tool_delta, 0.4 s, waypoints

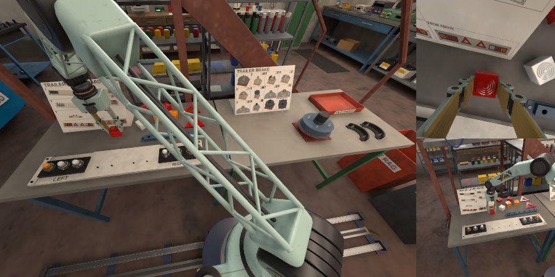R -568 609 578, 0 100 1, 97 0 23, 55. Base. Camera 675, 0 77 63, 100 0 0

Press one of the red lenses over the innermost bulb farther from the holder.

R382403445499499506491 B500500500
